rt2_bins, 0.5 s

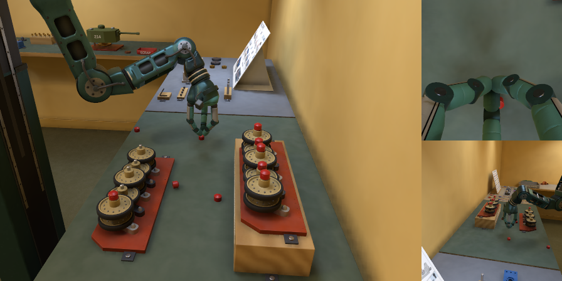R 449 123 64, -1 0 -100, -86 51 1, 0, tips 0 -8 152, 7 4 153, -7 4 152. Base. Camera 545 -786 500, -7 89 -46, 100 9 2

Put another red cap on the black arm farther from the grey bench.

0 115 67 128 127 127 36 190 128 111 129 145 138 129 112 137 130 128 128 128
